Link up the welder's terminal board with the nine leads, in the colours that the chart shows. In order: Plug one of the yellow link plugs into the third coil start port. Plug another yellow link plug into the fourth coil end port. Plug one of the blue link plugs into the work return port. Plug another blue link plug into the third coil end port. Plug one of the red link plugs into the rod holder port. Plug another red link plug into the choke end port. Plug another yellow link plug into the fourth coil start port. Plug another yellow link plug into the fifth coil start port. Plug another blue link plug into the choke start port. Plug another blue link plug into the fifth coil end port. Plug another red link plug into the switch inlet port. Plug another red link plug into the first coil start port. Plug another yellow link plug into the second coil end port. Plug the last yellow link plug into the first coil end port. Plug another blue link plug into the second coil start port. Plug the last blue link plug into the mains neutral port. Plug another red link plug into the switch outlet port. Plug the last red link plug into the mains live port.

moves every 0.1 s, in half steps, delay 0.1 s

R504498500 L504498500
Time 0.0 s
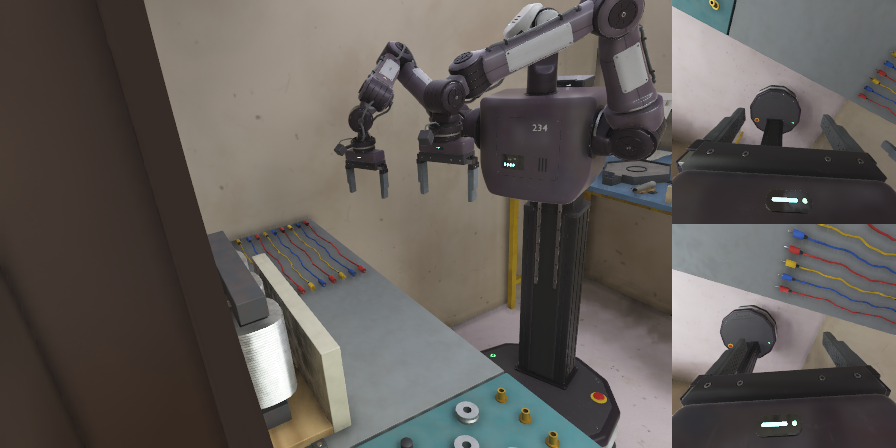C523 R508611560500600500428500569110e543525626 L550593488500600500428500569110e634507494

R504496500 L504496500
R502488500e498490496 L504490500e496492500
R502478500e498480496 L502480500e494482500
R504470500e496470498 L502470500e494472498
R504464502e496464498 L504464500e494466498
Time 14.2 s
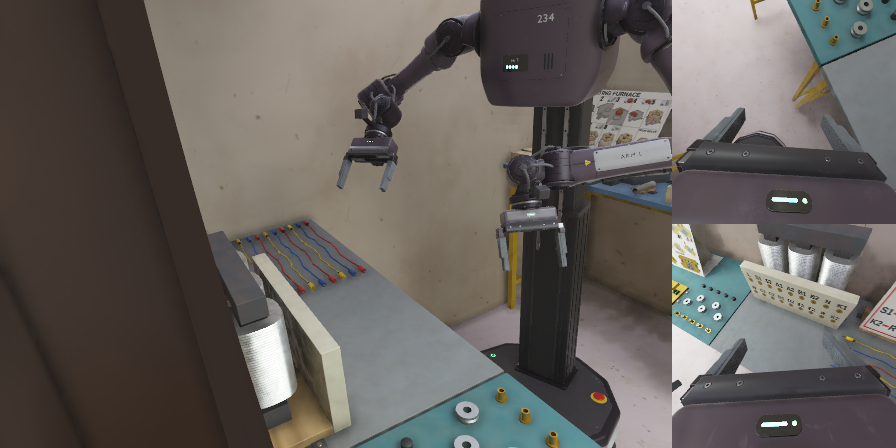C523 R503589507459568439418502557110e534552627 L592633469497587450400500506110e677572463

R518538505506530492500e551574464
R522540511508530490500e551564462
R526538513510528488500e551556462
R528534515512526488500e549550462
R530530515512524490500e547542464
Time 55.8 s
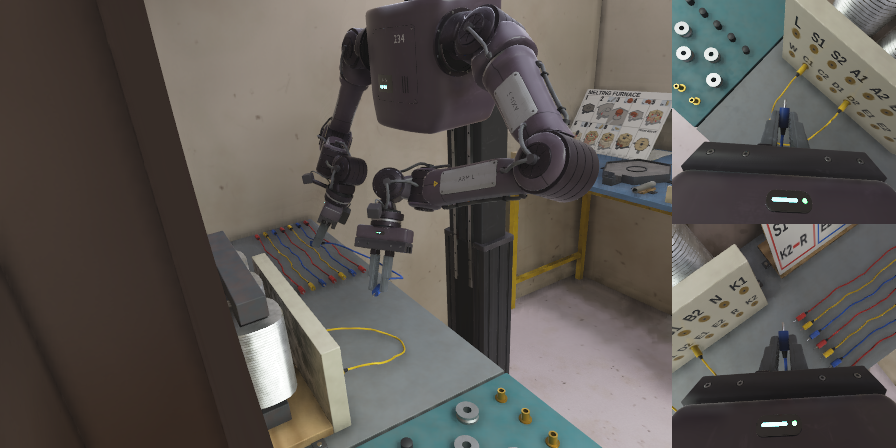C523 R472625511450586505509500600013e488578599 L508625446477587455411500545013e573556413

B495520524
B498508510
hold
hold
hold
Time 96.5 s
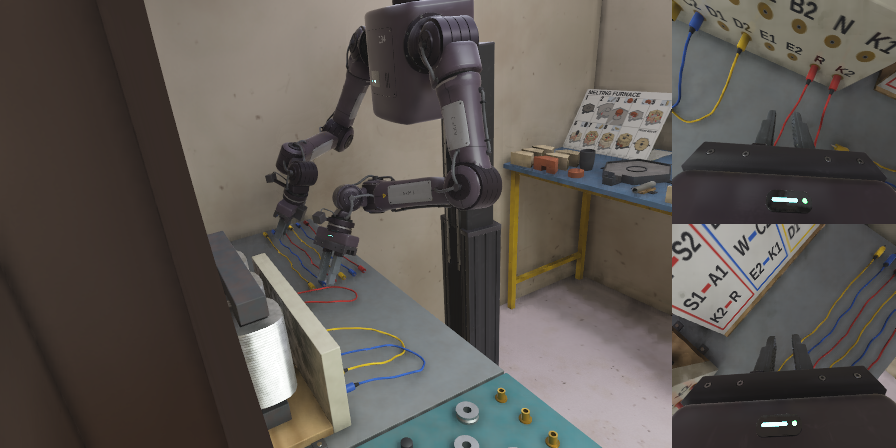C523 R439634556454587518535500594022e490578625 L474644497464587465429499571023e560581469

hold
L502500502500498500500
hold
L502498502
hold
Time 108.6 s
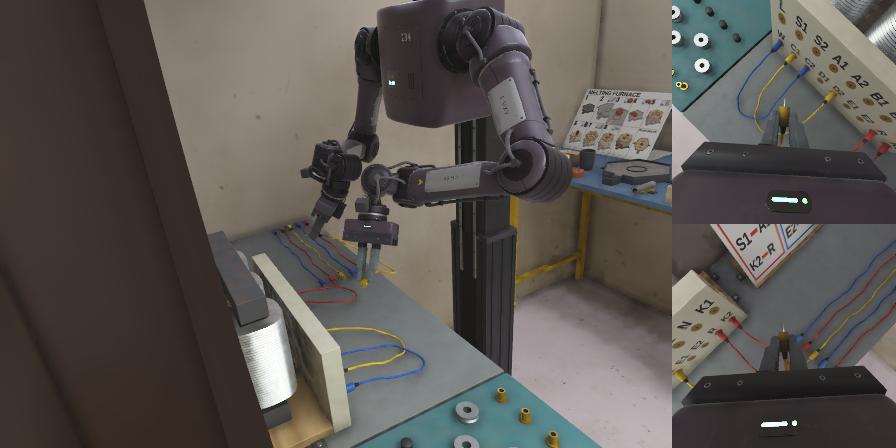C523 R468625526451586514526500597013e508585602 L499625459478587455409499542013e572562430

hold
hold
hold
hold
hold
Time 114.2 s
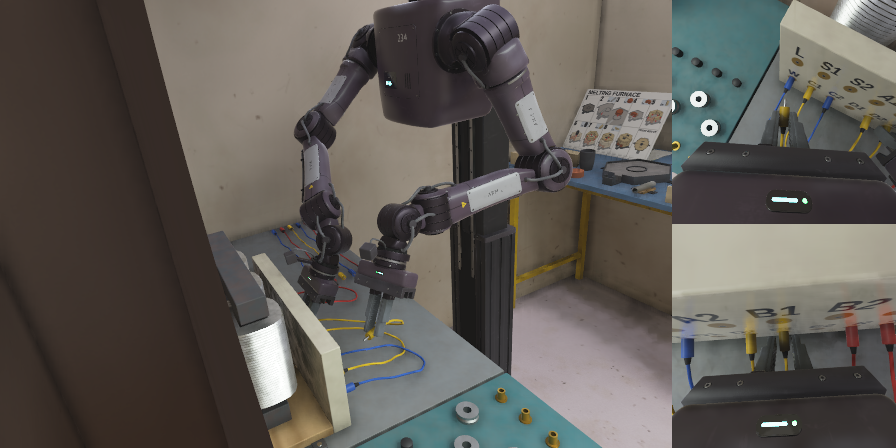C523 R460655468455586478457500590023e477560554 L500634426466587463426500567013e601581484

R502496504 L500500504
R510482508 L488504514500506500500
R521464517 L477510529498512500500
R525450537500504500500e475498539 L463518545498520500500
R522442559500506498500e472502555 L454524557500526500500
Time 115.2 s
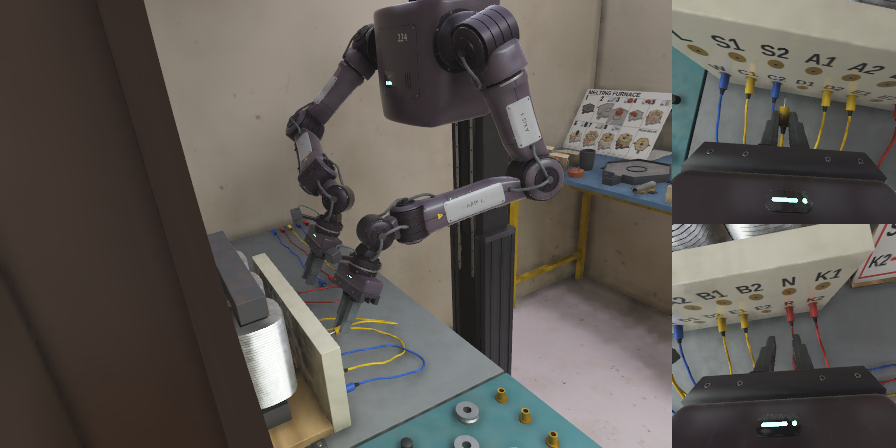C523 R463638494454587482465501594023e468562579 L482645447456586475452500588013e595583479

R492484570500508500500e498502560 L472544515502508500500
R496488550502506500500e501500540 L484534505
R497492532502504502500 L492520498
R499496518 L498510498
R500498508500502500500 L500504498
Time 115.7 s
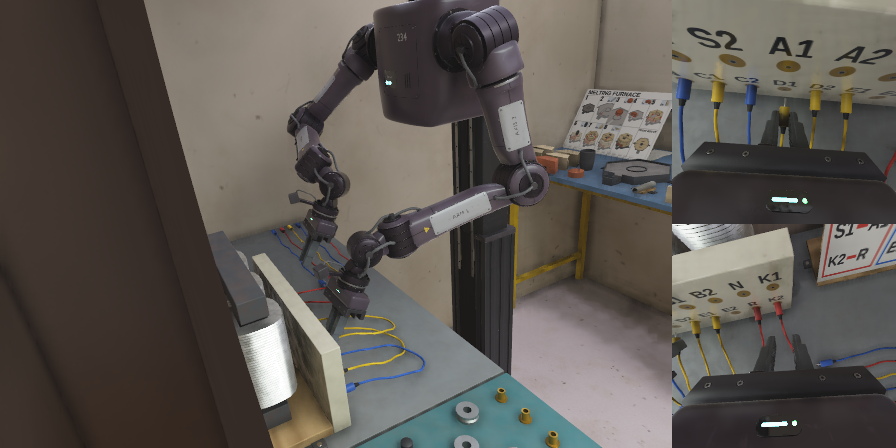C523 R461635509452587485470500595023e468562594 L475654450455587479457500590013e587585479

R500498504 L502500500
hold
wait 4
R504498500 L502498500
hold
hold
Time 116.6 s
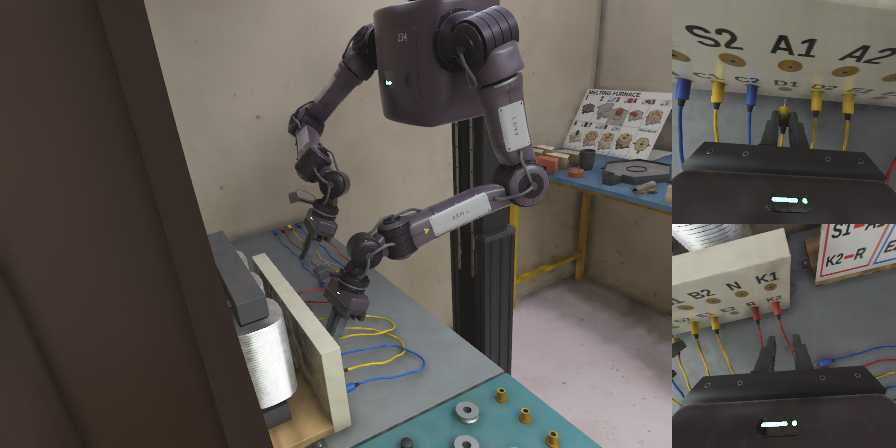C523 R461634509452587485471500596023e468562595 L475655449455587479457500590013e587585479

hold
L496500496500502500500
L490500492
L488500494
L488500494
L486498494
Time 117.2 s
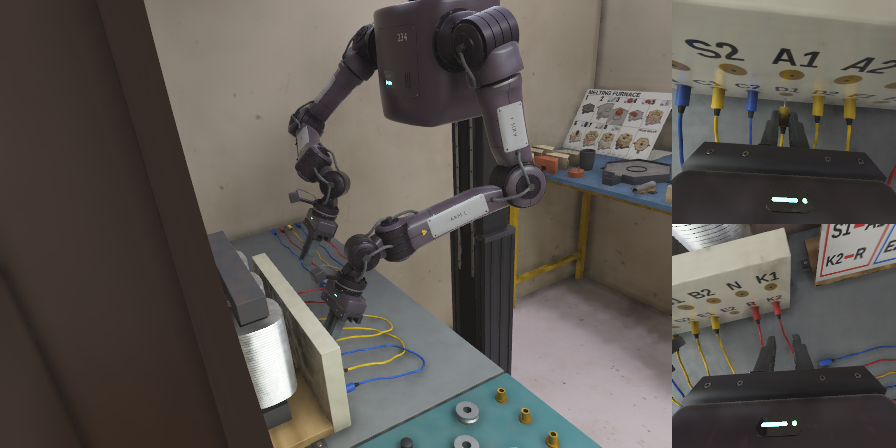C523 R461634509452587485471500596023e468562594 L474655448455587479458500591013e585586478

L486498494
L478496489
L472494487
L474492487
L476492487
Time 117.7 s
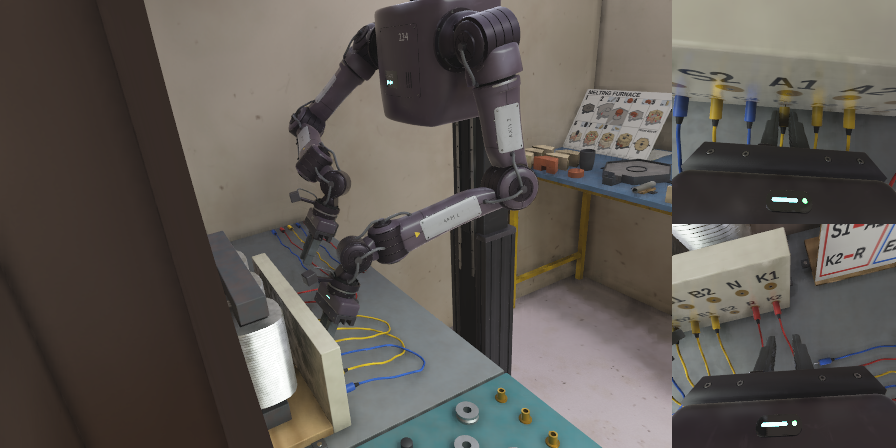C523 R461634509452587485471500596023e468562594 L470655447456588480458500591013e580586477

L480492489
L482494491
L494496496
L504498500
R500500500 L506500502
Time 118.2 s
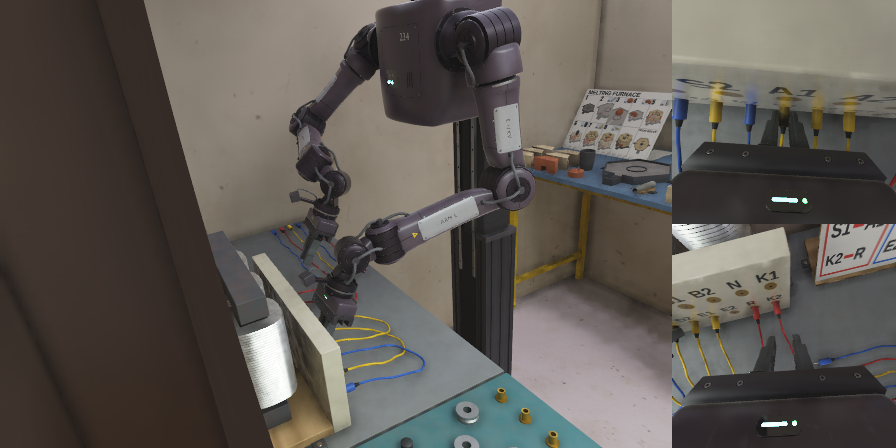C523 R461634509452587485471500596023e468562594 L470655446456588480458500591013e579587477

L506498502
L506498502498500500500
hold
hold
L506498502500500500510
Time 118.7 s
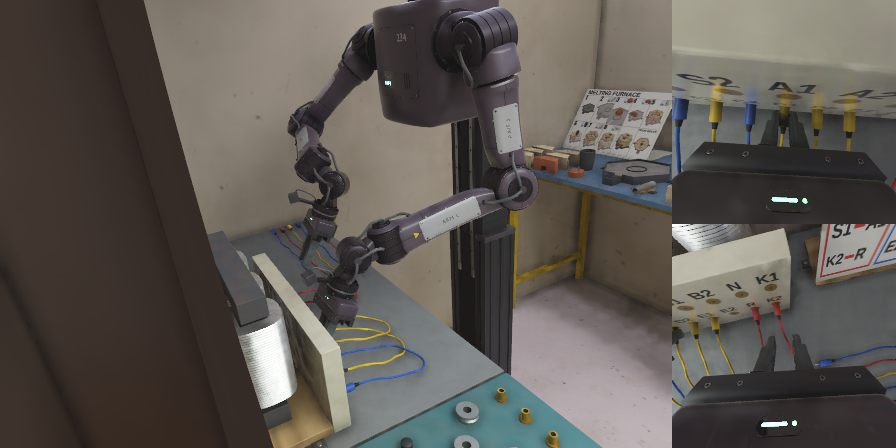C523 R461635509452587485471500596023e468562594 L470655446455587479458500591013e581586477

hold
hold
hold
R504498504 L504496504
R509498516500506500500e516516511 L510482508
R515498530500516500500e537536525 L520464513500498500500
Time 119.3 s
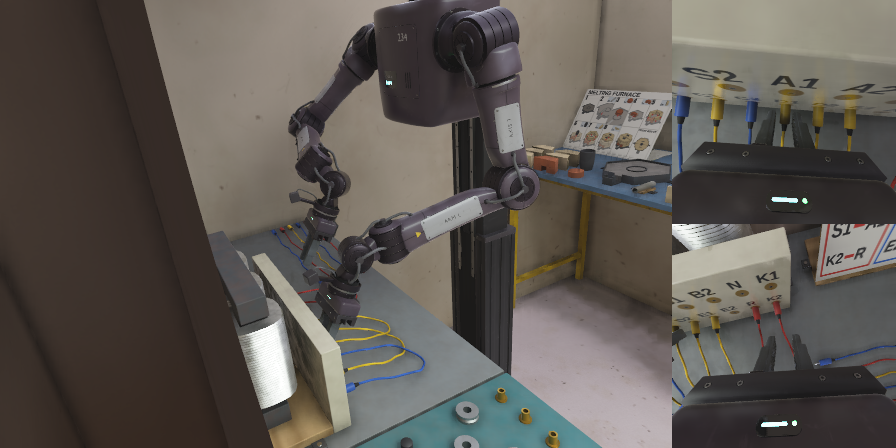C523 R461634509452587485471500596023e468563595 L471655447455587479458500591023e582586477

R528498547500524500500e561550538 L525452531500490500500
R536496561500528500500e573552546 L524450549500482500500
R538496567500532500500e575546546 L510466560500472500500
R536496569500534502500e573534546 L494488566500466500500
R534498569500534502500e565522544 L486498564498464500500
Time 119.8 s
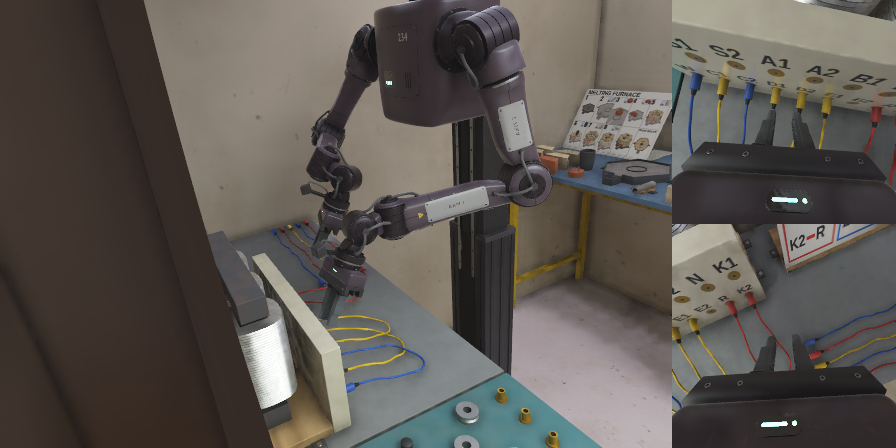C523 R469634523451587496493501600023e486575606 L475644457458587473446500584023e587585477

R534498567500532500500 L488498562498466500500
R532498559502528500500 L492498554500470498500
R530498549502524502500 L496496548500474498500
R523498533500516502500 L497496534500482500500
R515498520500510500500 L499498518500488500500
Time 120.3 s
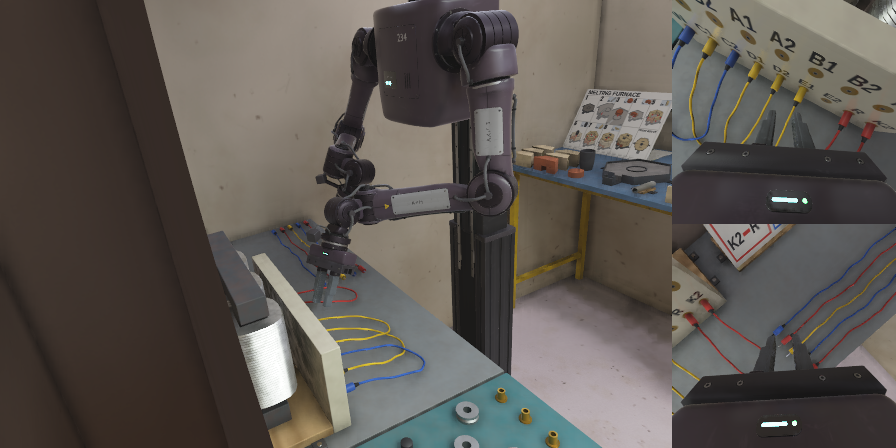C523 R477633540452587511522500598023e501578617 L472644473468587461424501564023e569586472

L500498508
L502498502
hold
hold
hold
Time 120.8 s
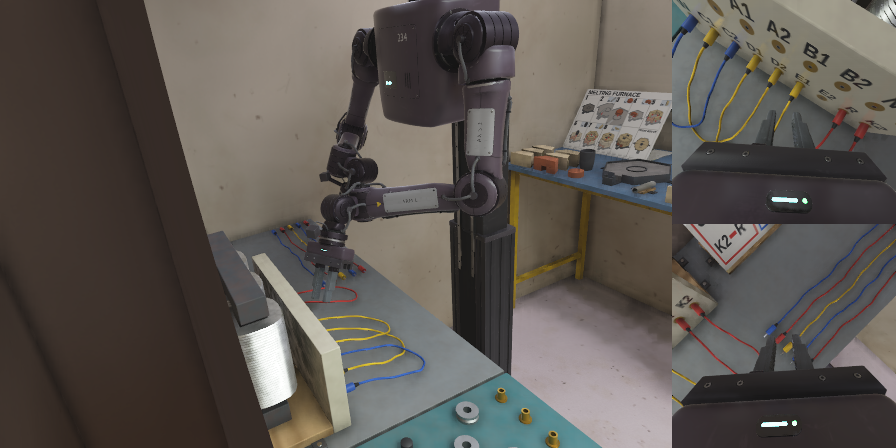C523 R479633542452587513526500597023e502578619 L472643475470587460420501560023e565586473

hold
B500497496
B499487483
R502500504 B498473466
B496460452
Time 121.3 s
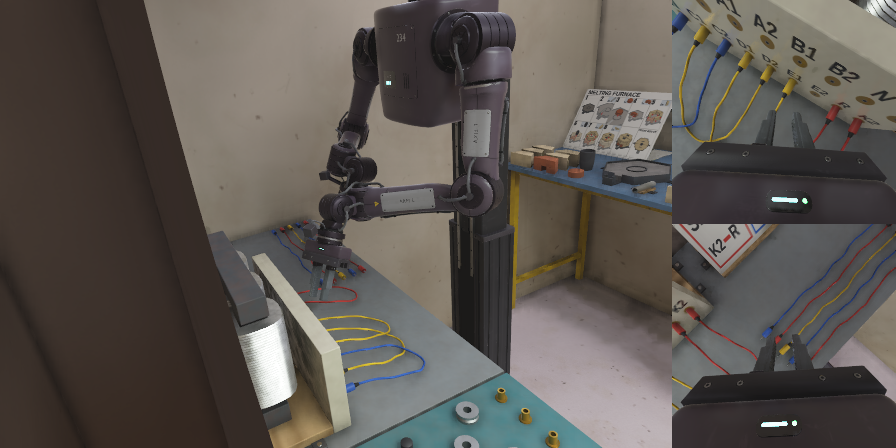C523 R478633547452587515530499596023e503578622 L468644481469587462422500563023e563586475

B495453443
B495451440
B496454444
B496463454
B497475468
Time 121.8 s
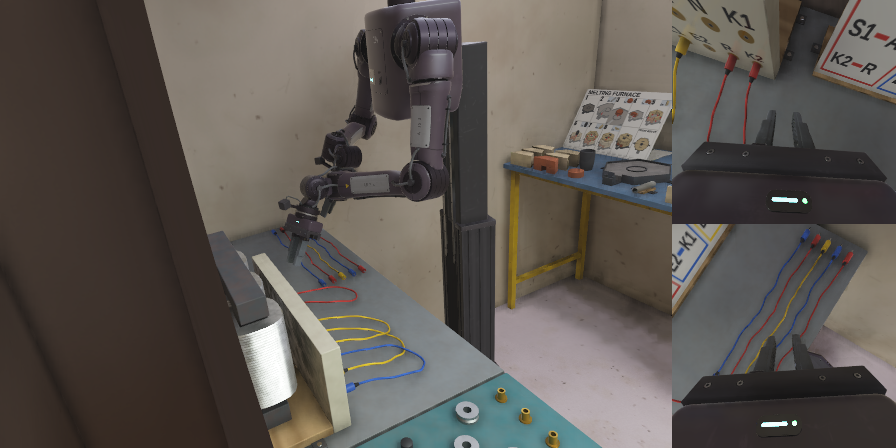C523 R473634593457587524549500587023e514578657 L449643530461586468438501578023e541586501

B499489485
hold
hold
hold
hold
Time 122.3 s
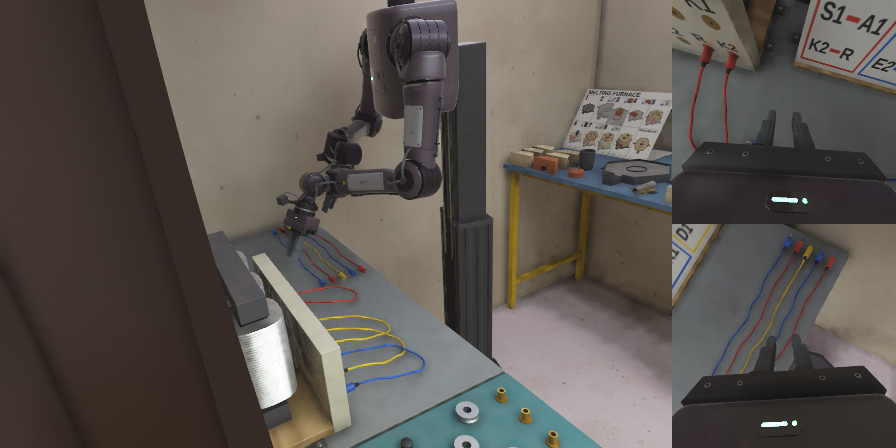C523 R474633598458587526553500585023e518578665 L448644536460587470441500580023e537586508

hold
hold
hold
R502498496
hold
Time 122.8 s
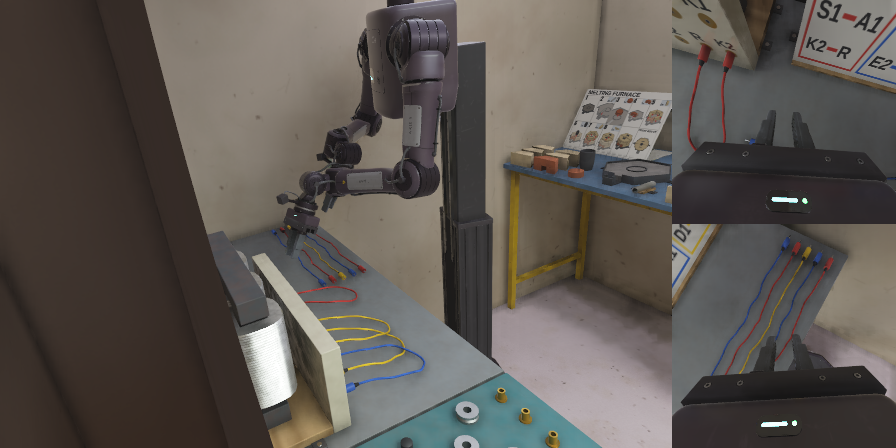C523 R474633600458587526553500585023e518578666 L448643537460587470441501581023e537586508

hold
R492500508500502500500 L506502500500494500500
R481504517500506500500 L510506502500486500500
R467506525500510500500 L514510502500476500500
R455506533500512500500 L518514499500468500500
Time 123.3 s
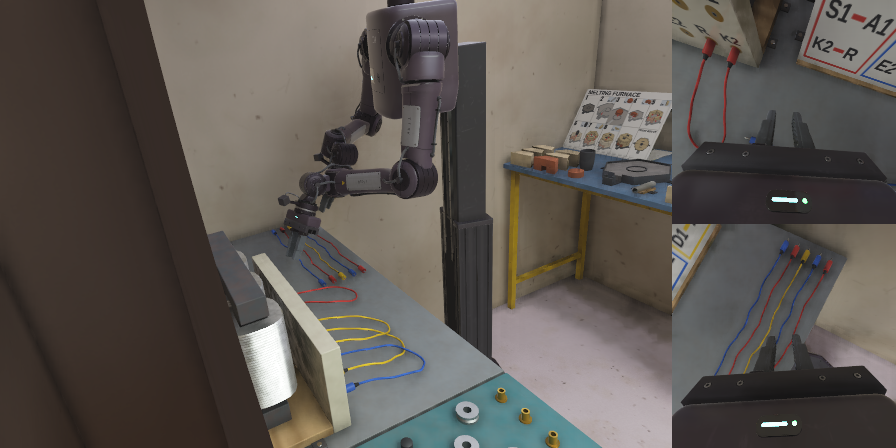C523 R471634602459587528555500583023e518578666 L449645537463587467435501576023e535586510

R449508536500512500500 L520518499500466500500
R449510536500514502500 L520518501500466500500e460492511
R447508538500516502500 L522516501500464500500e435482476
R447510538500514500500 L520516493500462500500e435478472
R447512536500514500500 L522516491500462500500e454484489
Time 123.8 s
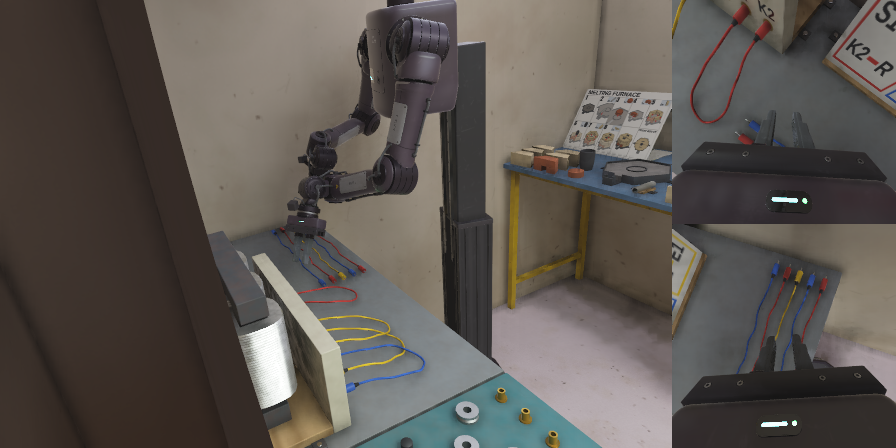C523 R456637612463587533566500575023e516577668 L454650538475587457413500550023e525584513

R447512536500516502500 L522514497500462500500e468488503
R449514538500516500500 L522512501502462500500e478492509
R449516538500514500500 L522510501502464500500e488496510
R449520536500516502500 L520510501500464500500e494498510
R449520536500516502500 L518512499500464500500e498500514
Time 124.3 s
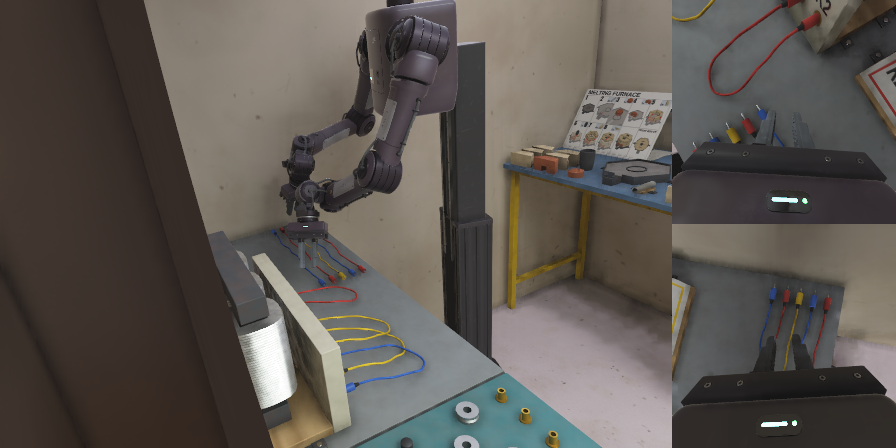C523 R440642623468587538576500564023e512576666 L459654537492587451401500516023e516581512

R451524534500516500500 L520512499502462500500e503504516
R451528534500516500500 L520510501502462500500e504504514
R455532531500516500500 L518508499500464500500e504502514
R457534531500516502500 L518508501500464500500e505502518
R463534527500514502500 L516506501500466500500
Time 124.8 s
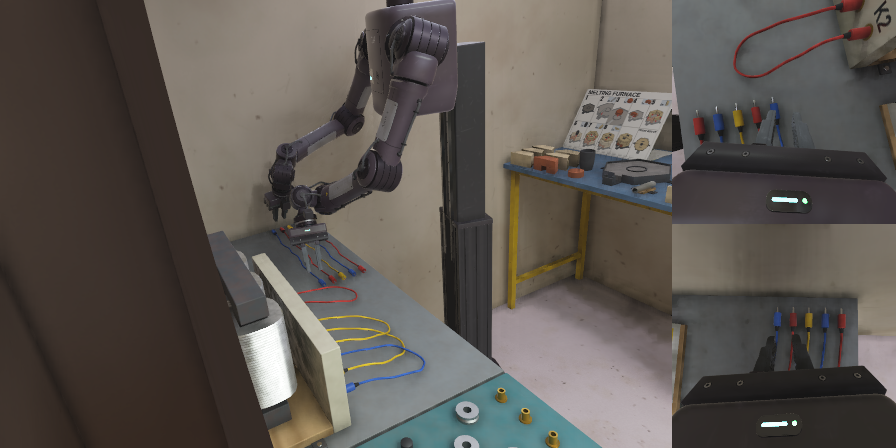C523 R426650633475587543586500551023e502574664 L464657538510587451402500480023e516581516

R471532521500512500500 L514506502500470500500
R480526513500508500500 L510504500502478500500
R488518508500504502500 L508502500502486500500
R496510504500504502500 L506500498500492500500
R500504500 L504498500500496500500
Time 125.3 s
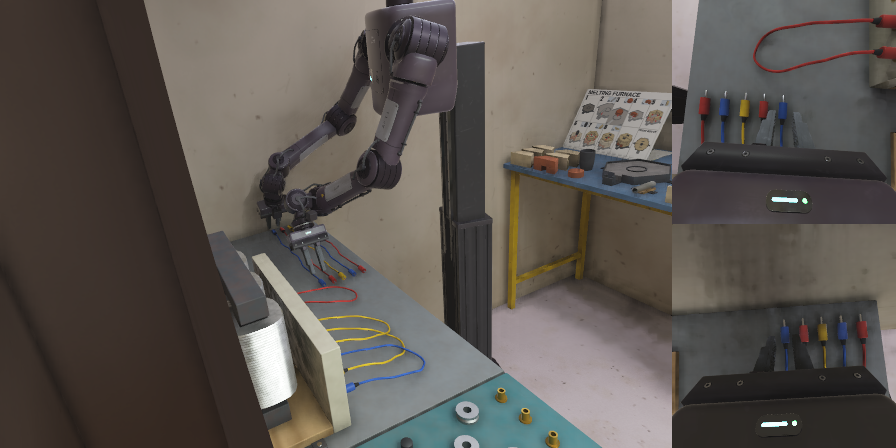C523 R419658638478587545590500543023e495572660 L466659538521587455409500458023e516581520

R500500500 L502498500
hold
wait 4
R504498498
R504496498
hold
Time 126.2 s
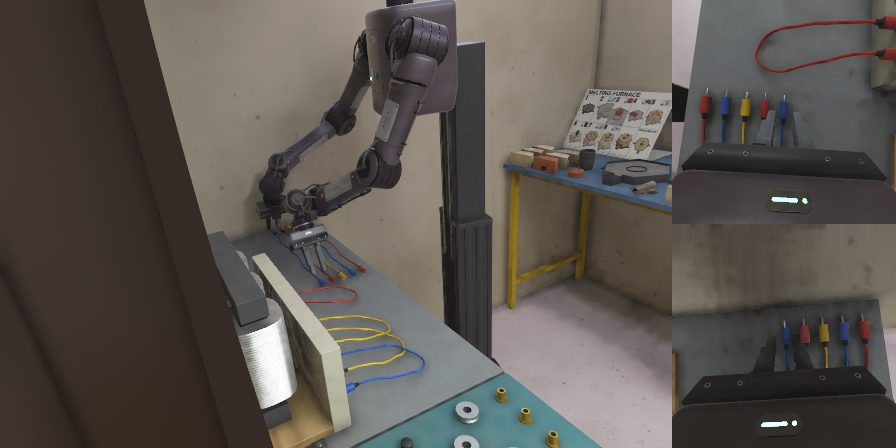C523 R419659638479587545590500543023e494572659 L466659538522587455409500458023e516581520

R502498498
hold
hold
R502506500 L504506494
R502516506 L506516490
R502524508 L506524488498500502500
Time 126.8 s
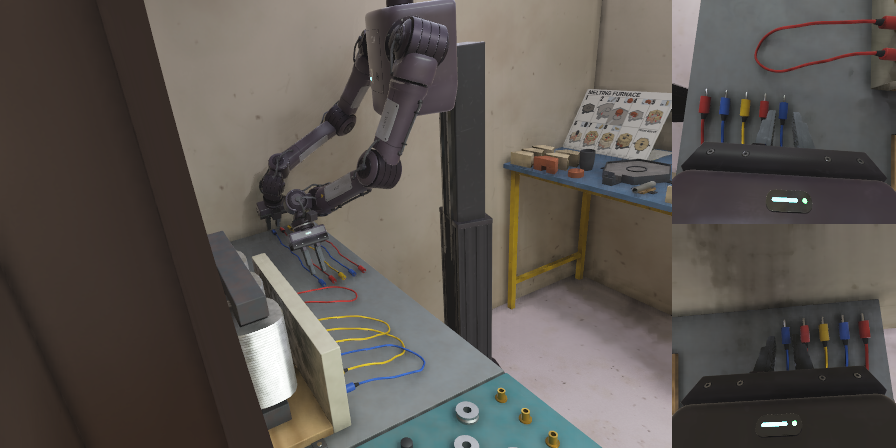C523 R419659638479587545590500543023e494572659 L466660538522587455410500457023e517582521

R500528510 L506528488
R500524506 L506526492
R500516502 L506518494
R502508500 L504510498
R502502500
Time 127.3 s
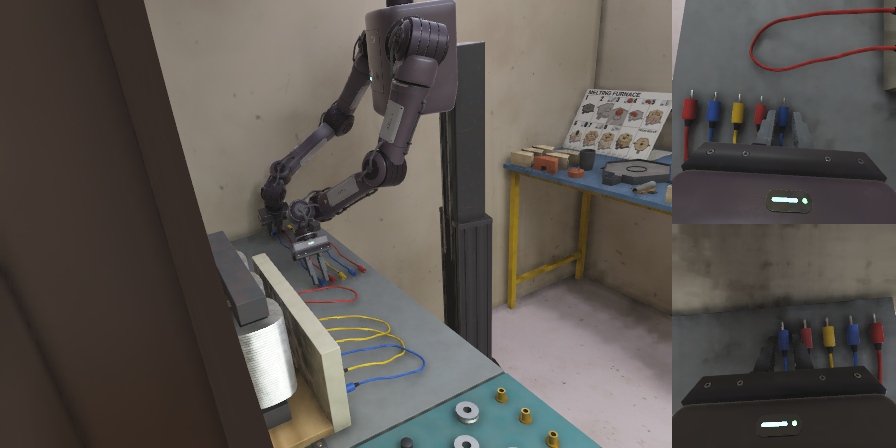C523 R418666640479587545590500543023e492572657 L467667536521586454410500457023e520583526

R502502500 L502502498
hold
hold
R502502500500500500477 L502502498500500500477
hold
hold
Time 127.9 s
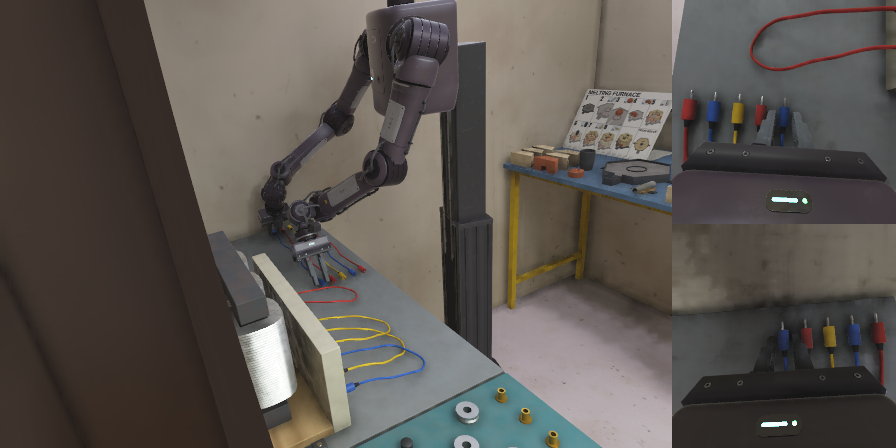C523 R418667640479586545590500543023e492572657 L467667536521586454410500457023e520583526

hold
L500502496
hold
R500496498500498500500 L496496494
R494476494500492500500 L488476492500506502500
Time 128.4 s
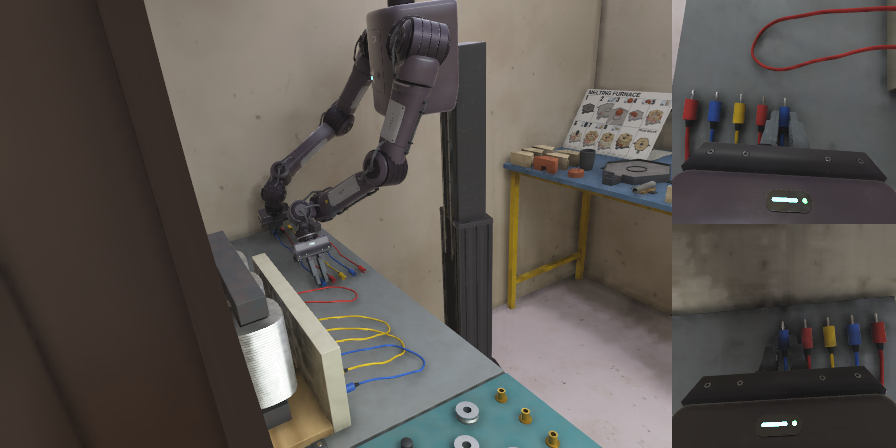C523 R418667640478587545590500543013e492572657 L468667536521586454410500457013e520583526

R484450489500486500500e493488516 L478450493500514502500
R477426483500480500500e491484518 L472424489502520500500e468486427
R477412473500476500500e495486516 L469410483500526500500e463476411
R485408456500472500500 L473410477500532498500e467472413
R500416442502470500500 L481420471500536498500e483474420
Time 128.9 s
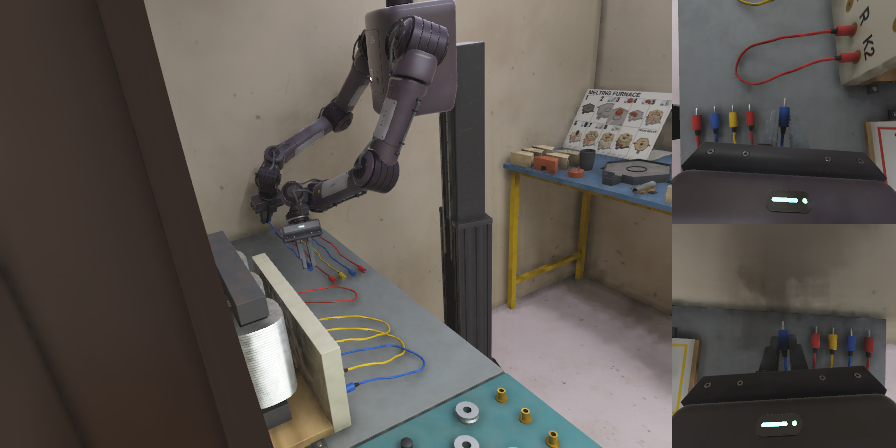C523 R413650635471587540581500558013e492569662 L460649533511587451403499475013e514580510

R524436427502472500500 L493438464500536500500e500478428
R541456415500476500500 L503456462500536500500e510482436
R549466410500478500500 L509466460498536500500
R551468410500478500500 L509468460498536500500
R553470410500478500500 L507468460500538500500
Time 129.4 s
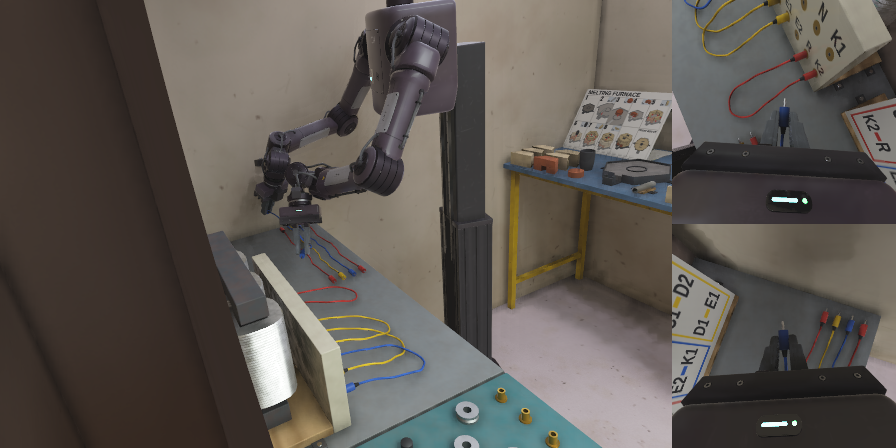C523 R421635613461587532564500577013e496573660 L459635523494586450401499510013e514573489

R553472410500478500500 L509470462500538500500
R553470410500478500500 L511470462500536500500
R549470414502478500500 L511470464498534500500
R544476427500480500500e508516452 L509474468498530500500
R536480441500484500500e507512460 L507480476500524500500
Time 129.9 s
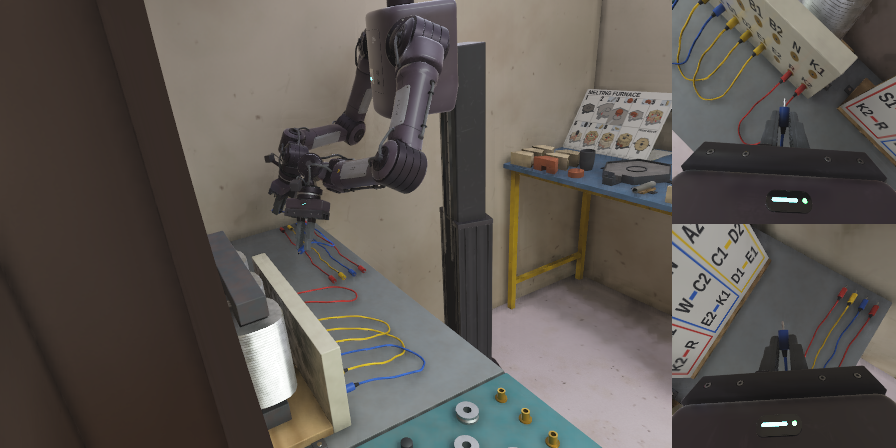C523 R435627589455586523546500589013e501579649 L461627512477586455410500544013e524567473

R525486461500490500500 L506486486500518500500
R515492480 L504490492498510500500
R508496494500498500500
R502498500
L502498504500500500500
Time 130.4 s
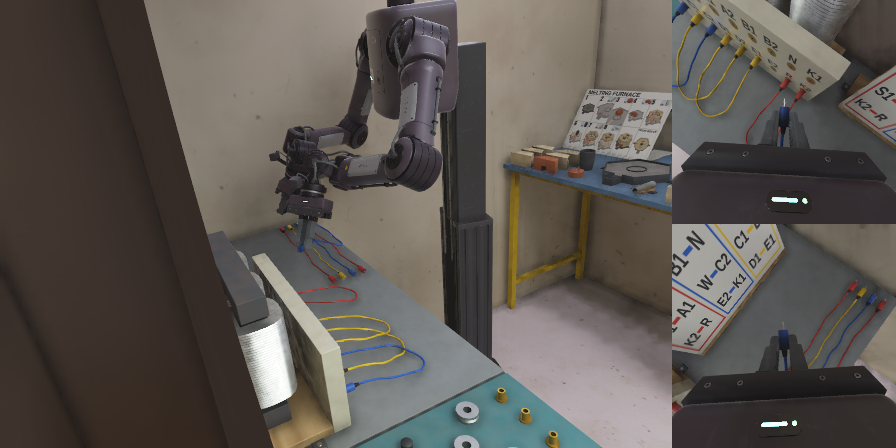C523 R440624581454586520539500592013e503581643 L462624509473586458416500554013e530565469

L502498502
hold
hold
hold
R502500504 L502500504
R500502506 L502500506
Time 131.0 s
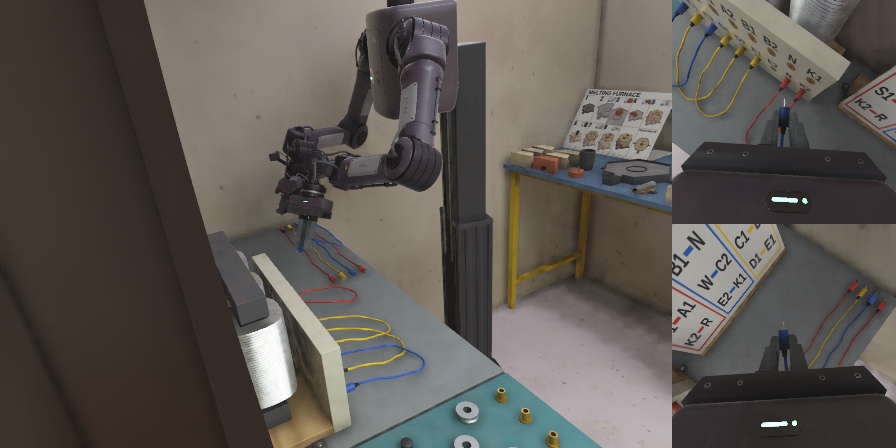C523 R440624581454586520540500592013e503581643 L462624509473586458416500554013e530566469

R500500504
hold
hold
hold
B496505507
B488516522
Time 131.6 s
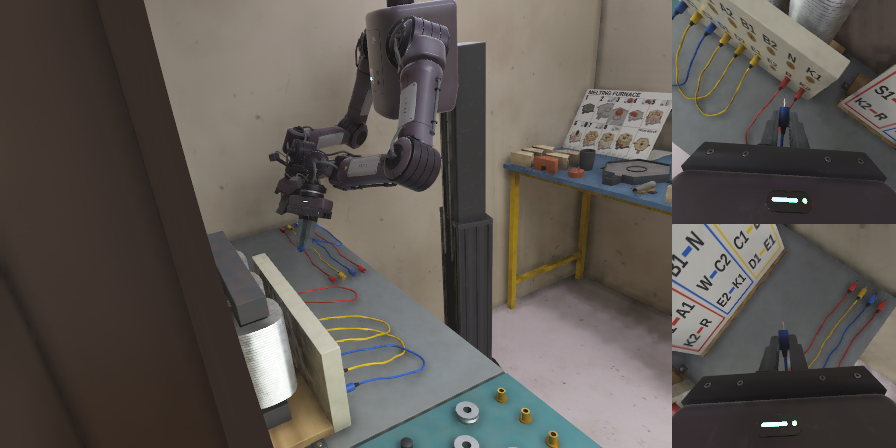C523 R439625581454586520540500592013e503581644 L462625509473586458416500554013e530566469

R506498498500500500500 B480527537
B475532545
B477531542
B484521528
hold
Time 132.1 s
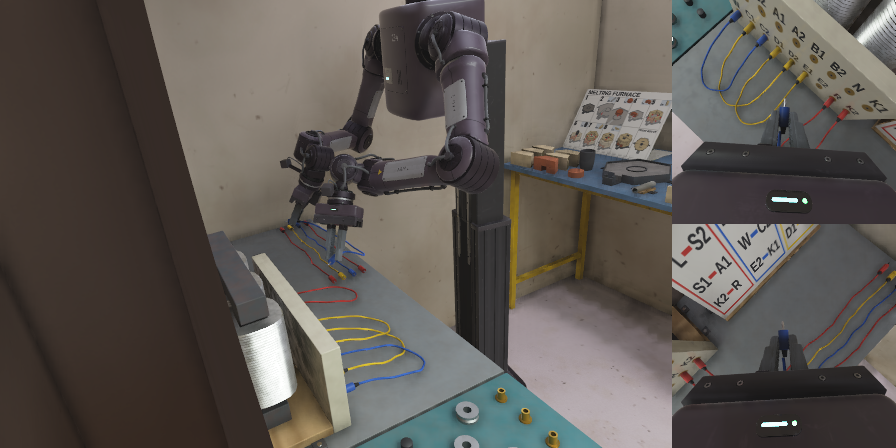C523 R454624553452586514527500596013e507582624 L485625485478586455410499543013e557565454

L485498520498500498500
hold
L496498504
hold
hold
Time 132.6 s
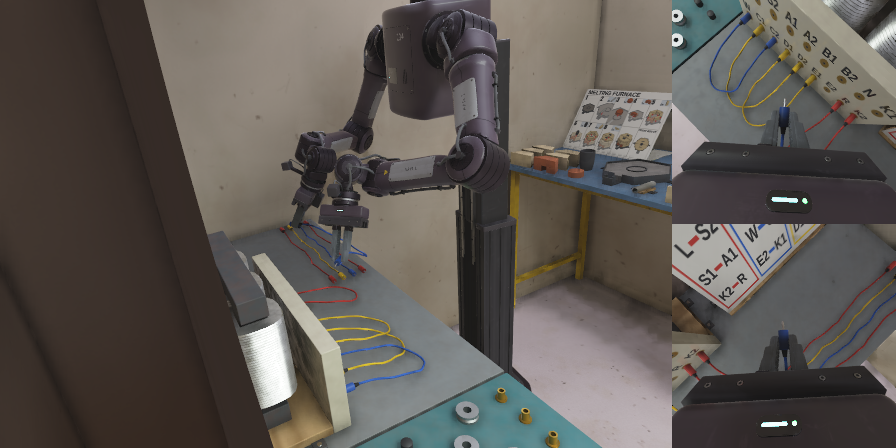C523 R452625553452587512526500597013e508581623 L485624485480586454409501541013e560566454

hold
R500498502
hold
hold
R502500502 L502498502
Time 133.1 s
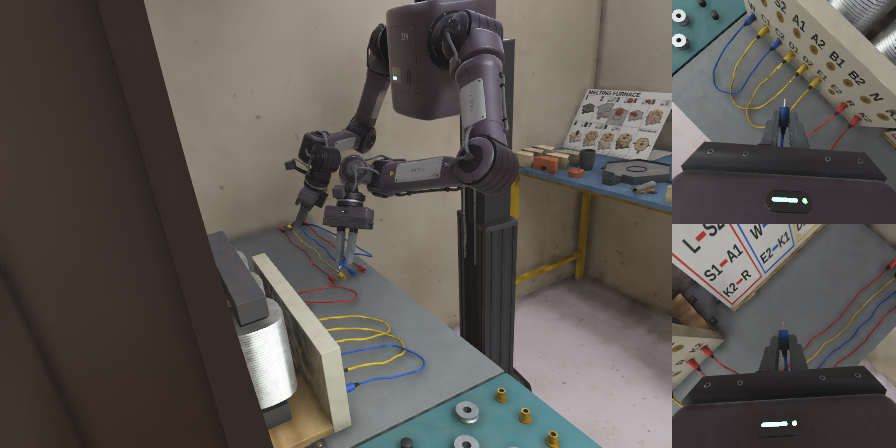C523 R455625550452587513525500597013e508581622 L487625483479586454409500541013e561566453

hold
R506496500
hold
hold
R498500500 L498500504
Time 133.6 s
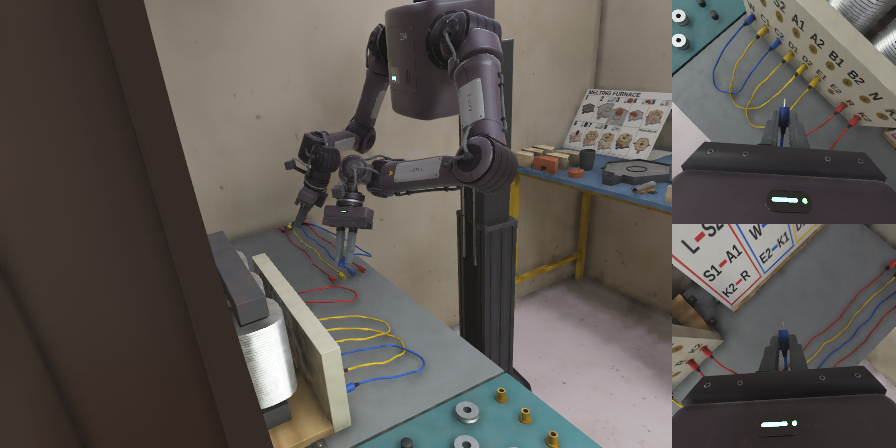C523 R455624551452587513525500597013e508581622 L487624483479586454409500541013e561566453

R498502494500494500500 L490508504500508500500
R500506486500488500500 L480516503500518500500
R497510478500482500500 L470524503500526500500
R495514472498478500500 L462532503500532502500
R495514468498474500500 L460536501498534502500
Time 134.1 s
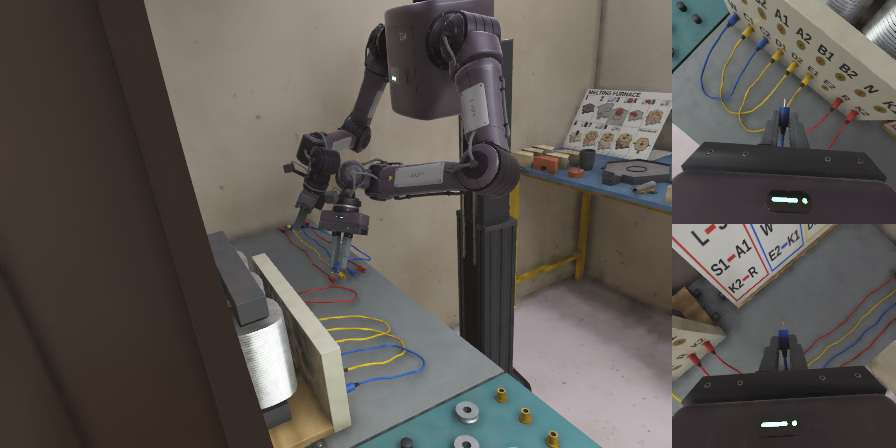C523 R454626547451586509517500599013e503579622 L483628483474587458415500552013e566572460

R495516468500474500500 L458538501498536500500
R495516466500474498500 L456540501500538500500
R493516466500472498500 L458540501500538502500
R495514466498472500500 L458540501500538502500
R497514466498474500500 L458542501500536502500
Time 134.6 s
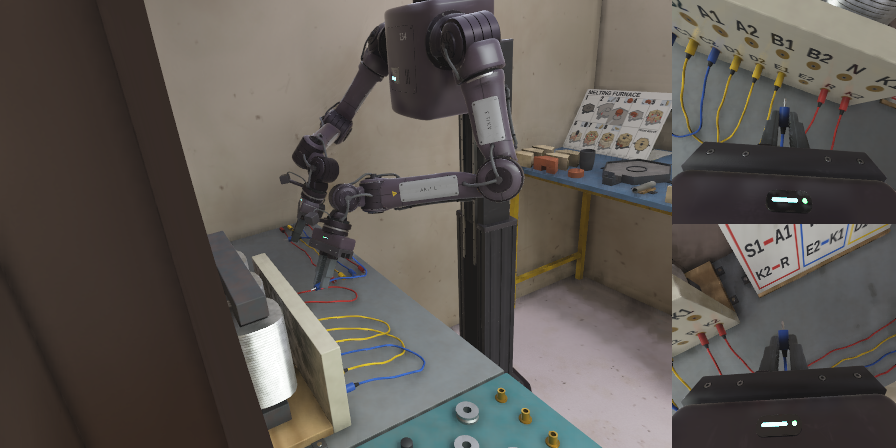C523 R452631538450587496492500600013e489570622 L471640483462587468437501578013e578583483

R497512470500478500500e468470487 L460548501500528502500
R497510476500482500500 L466552499500520502500
R497506484500486500500 L476540497
R500504492498492500500 L488526496
R504500496498496500500 L494512500
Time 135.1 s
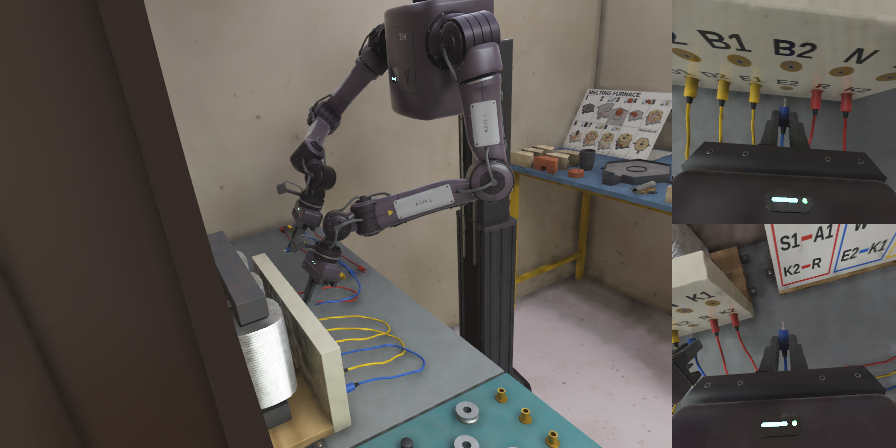C523 R450635530452587487473500596013e481562620 L461653482455586478456501590013e574586490

R504498500500498500500 L500504502500500500500
hold
hold
L500498500
hold
